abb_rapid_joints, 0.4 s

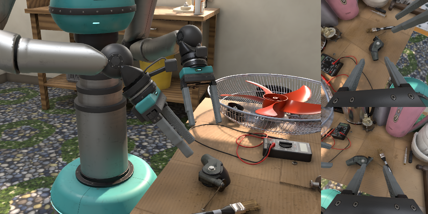R joints 50 30 -81 101 -140 46 20, 421 67 124, 37 54 -76, 83 -56 2, 52. L joints -25 -7 10 136 12 -76 157, 312 180 116, 59 -11 -80, -19 -98 0, 60. Torso joints 123. Camera 981 -267 460, -84 40 -36, 43 90 0
T_ROB_R: MoveAbsJ [49.9,29.7,-81.5,101.4,-140.3,46.0,20.4], vmax, fine, tool0;
T_ROB_R: g_MoveTo 51.9;
T_ROB_L: MoveAbsJ [-25.2,-7.4,10.4,136.3,12.3,-76.2,156.6], vmax, fine, tool0;
T_ROB_L: g_MoveTo 59.9;
Set_torso [123.4];

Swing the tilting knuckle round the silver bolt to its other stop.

T_ROB_R: MoveAbsJ [50.3,30.1,-81.3,102.2,-139.8,46.5,20.4], vmax, fine, tool0;
T_ROB_R: g_MoveTo 52.0;
T_ROB_L: MoveAbsJ [-25.0,-7.4,10.6,138.0,12.5,-78.1,156.9], vmax, fine, tool0;
